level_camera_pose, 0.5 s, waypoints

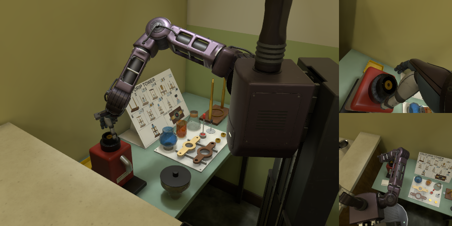R -229 588 881, 0 100 0, -56 0 83, 77, tips 12 -6 104, 20 83 105, 6 84 105, -8 34 53, -19 34 47. Base. Camera 860, 0 50 87, 100 0 0
R443647470500600500444500583077t500500500i500500500m500500500r500500500l500500500 B500500500

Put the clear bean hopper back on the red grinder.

R443644470500600500400500496077i501501500r500499501l501498502
